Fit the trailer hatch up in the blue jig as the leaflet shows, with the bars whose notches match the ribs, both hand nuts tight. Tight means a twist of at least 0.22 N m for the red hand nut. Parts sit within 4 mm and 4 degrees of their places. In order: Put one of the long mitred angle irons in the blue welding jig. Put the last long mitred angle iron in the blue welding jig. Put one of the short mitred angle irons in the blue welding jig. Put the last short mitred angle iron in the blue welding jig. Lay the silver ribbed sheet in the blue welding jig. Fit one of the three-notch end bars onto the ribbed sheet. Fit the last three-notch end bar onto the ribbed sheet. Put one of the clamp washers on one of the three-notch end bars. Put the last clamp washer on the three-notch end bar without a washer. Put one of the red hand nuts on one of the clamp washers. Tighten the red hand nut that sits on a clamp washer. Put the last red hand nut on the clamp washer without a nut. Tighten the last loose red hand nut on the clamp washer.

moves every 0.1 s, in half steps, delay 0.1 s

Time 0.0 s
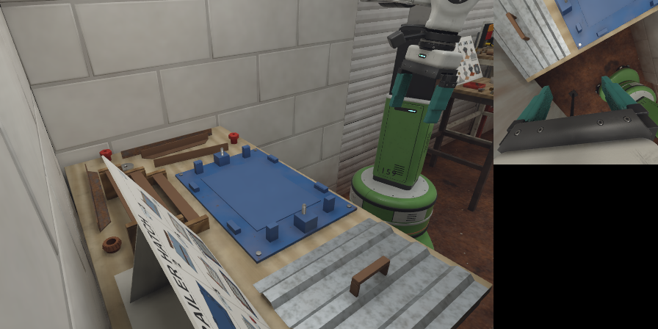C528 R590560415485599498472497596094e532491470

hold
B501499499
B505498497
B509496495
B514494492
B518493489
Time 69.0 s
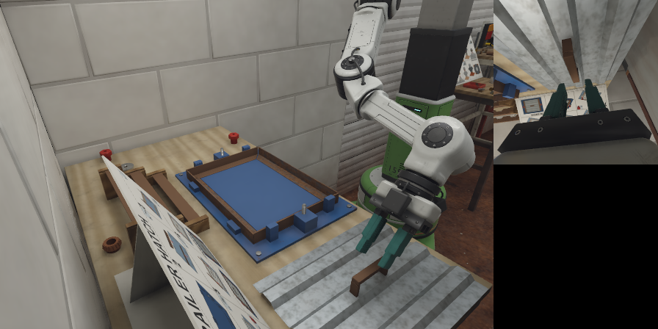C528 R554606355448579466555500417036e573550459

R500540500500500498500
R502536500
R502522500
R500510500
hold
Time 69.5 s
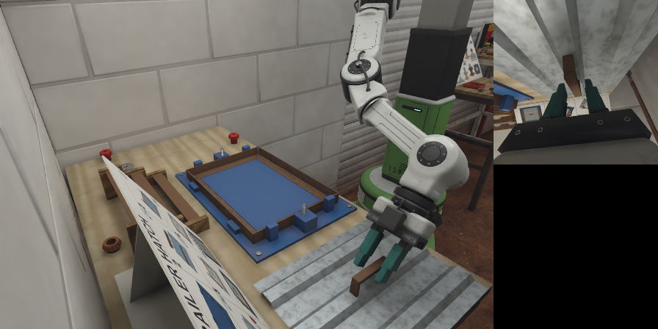C528 R554614355449579466555500416036e576552458

R500500502
R500500502500500500464
hold
hold
hold
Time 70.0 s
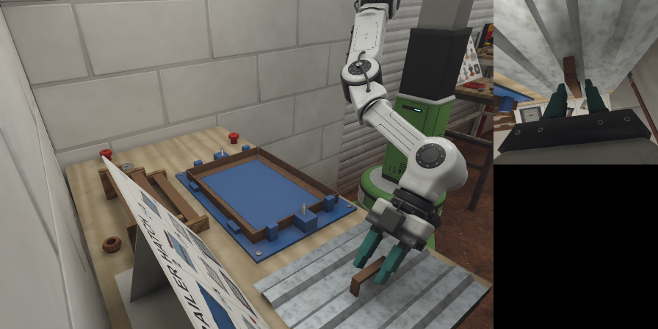C528 R554615355449579466555500417031e576552458

hold
hold
hold
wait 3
R500490500
R500480500
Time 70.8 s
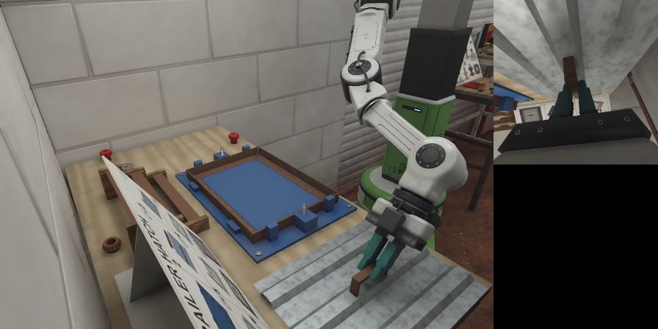C528 R554615355449579466555500417016e576552458

R500460500
R502448498e474482500
R500450498
R500464500
R500480500
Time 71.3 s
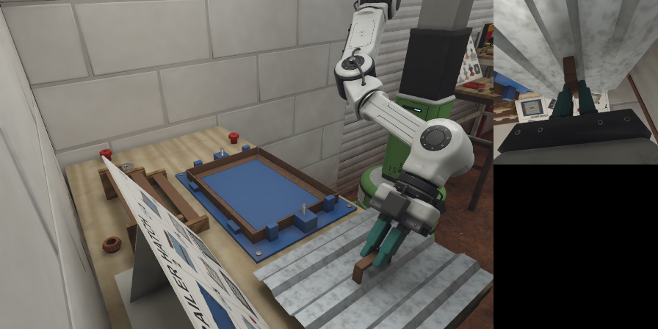C528 R554605355449579466555500417016e571549459

hold
R502494500
hold
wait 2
R502486500
R502474500
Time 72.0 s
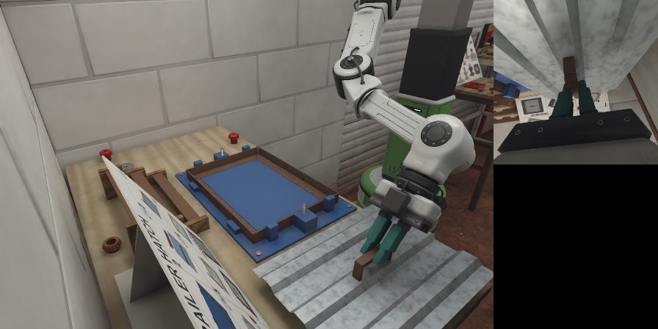C528 R554605355449579466555500416016e571549459

R500454500
R498438504500498502500
R491420515500490502500e449482519
R482412529500480500500e426486538
R469422546498472500500e410496559
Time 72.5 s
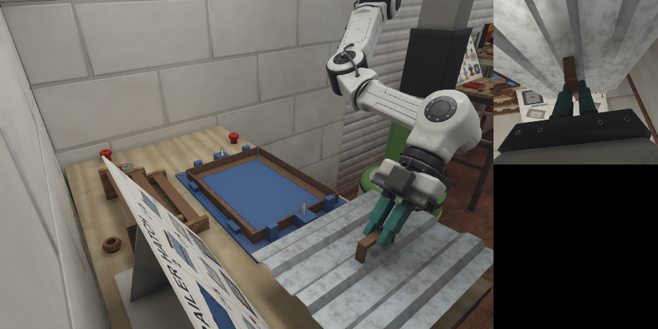C528 R553590357451579464560500420016e560545463

R462440558498466502500e409506577
R458456568500464502500e415512587
R458464572500464500500e422510592
R455474575500464500500e430510598
R453478575500462500500e438508600
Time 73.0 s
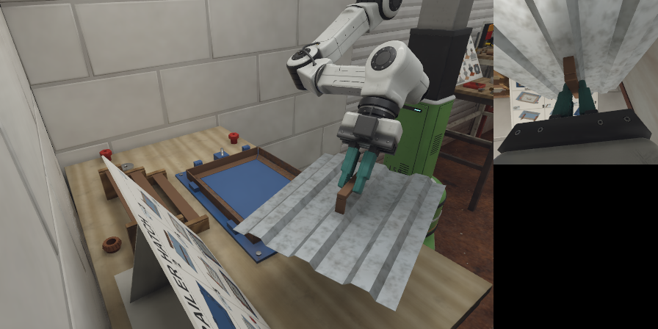C528 R543577374466579449583500444016e538548487

R453484577500462500500e446506603
R455488579500464500500e454502603
R455492579500464500500e460498604
R455496579500464500500e466494602
R453500579500464500500e474492599
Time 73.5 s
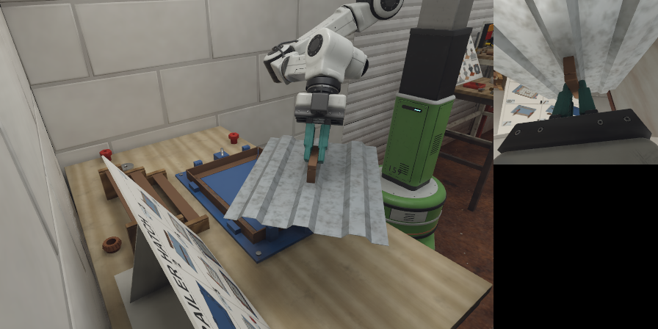C528 R531574394486579440597500478016e527548514

R455502579500462500500e480490595
R455508579498462500500e484486591
R455512581498464500500e489486585
R455516581500466500500e492482574
R455522577500466500500e496484562
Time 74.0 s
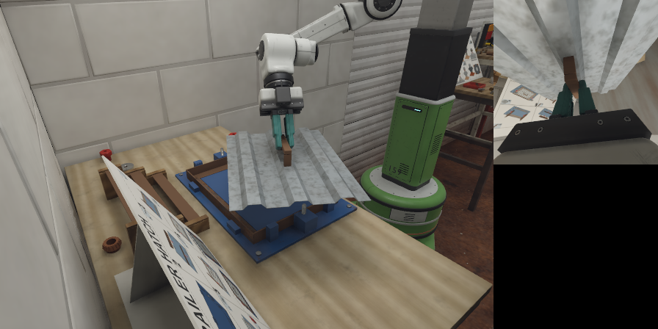C528 R519577416509579439599500514016e523544538

R457530576500464500500e501490552
R460538574500464500500e504498540
R464550568500464502500e505504524
R468562558500468502500e505510510
R480570539500478500500e508520500
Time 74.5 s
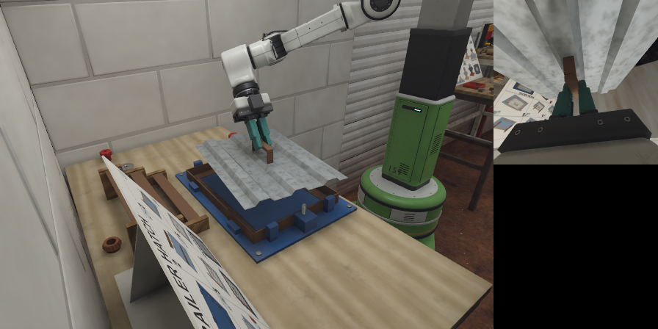C528 R509589435529579446587501548016e524544547

R487570523500488500500e510526495
R495552510e508520492
R498526504
R500508502
hold
